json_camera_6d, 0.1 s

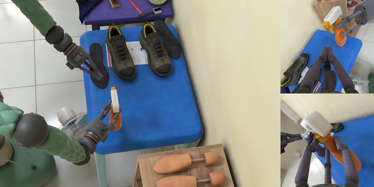R -114 59 1462, 47 -73 50, 86 50 -10, 48. L -169 -71 1464, 71 67 22, -54 72 -44, 2. Camera 2207, 6 -48 -87
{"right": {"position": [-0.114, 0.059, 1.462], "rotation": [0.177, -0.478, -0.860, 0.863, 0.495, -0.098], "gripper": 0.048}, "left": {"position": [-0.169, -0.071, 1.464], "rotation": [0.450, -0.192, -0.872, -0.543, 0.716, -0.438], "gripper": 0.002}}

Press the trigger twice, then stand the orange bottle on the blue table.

{"right": {"position": [-0.114, 0.059, 1.462], "rotation": [0.174, -0.477, -0.862, 0.864, 0.494, -0.099], "gripper": 0.036}, "left": {"position": [-0.142, -0.043, 1.470], "rotation": [0.449, -0.193, -0.873, -0.542, 0.718, -0.437], "gripper": 0.000}}
